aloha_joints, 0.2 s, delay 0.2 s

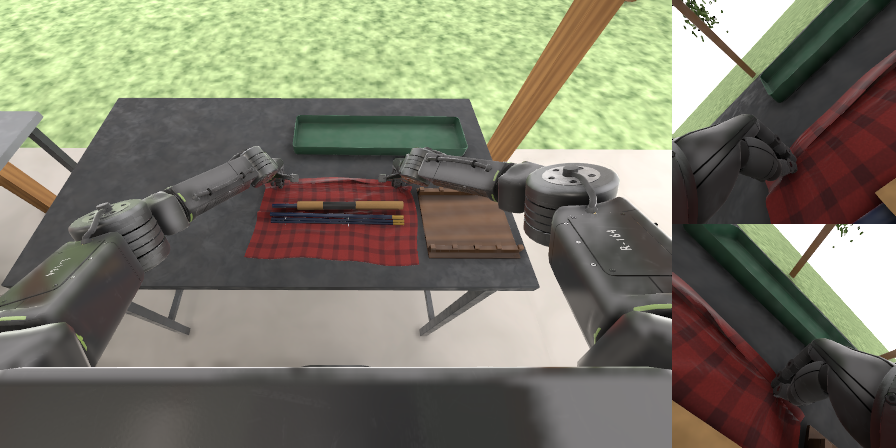R joints 67 24 -107 56 45 -33 67, 647 -174 12, 0 0 -100, 100 0 0, 0, tips 11 35 104, 18 40 105, 3 39 105, -11 38 103, -23 40 92. L joints 54 23 -77 56 33 -42 52, 647 161 14, 0 0 -100, -100 0 0, 0, tips 13 -34 105, 18 -41 105, 3 -41 106, -11 -39 102, -23 -40 92. Torso joints 869. Base. Head 0 59. Camera 120 0 664, 51 0 -86, 0 -100 0
[0.942, 0.404, -1.349, 0.984, 0.578, -0.737, 0.902, 0.00, 0.013, -0.034, 0.105, 0.018, -0.041, 0.105, 0.003, -0.041, 0.106, -0.011, -0.039, 0.102, -0.023, -0.040, 0.092, 1.177, 0.417, -1.866, 0.983, 0.779, -0.577, 1.172, 0.00, 0.011, 0.035, 0.104, 0.018, 0.040, 0.105, 0.003, 0.039, 0.105, -0.011, 0.038, 0.103, -0.023, 0.040, 0.092, 0.869, 0.000, 0.000, 0.000, -0.001, 1.030]

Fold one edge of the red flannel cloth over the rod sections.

[0.943, 0.410, -1.348, 0.997, 0.578, -0.746, 0.905, 0.00, 0.014, -0.049, 0.099, 0.017, -0.035, 0.103, 0.004, -0.035, 0.104, -0.011, -0.039, 0.102, -0.023, -0.040, 0.092, 1.183, 0.428, -1.863, 1.005, 0.770, -0.593, 1.187, 0.00, 0.014, 0.048, 0.100, 0.017, 0.033, 0.102, 0.003, 0.038, 0.104, -0.011, 0.038, 0.103, -0.023, 0.040, 0.092, 0.869, 0.000, 0.000, 0.000, 0.000, 1.030]
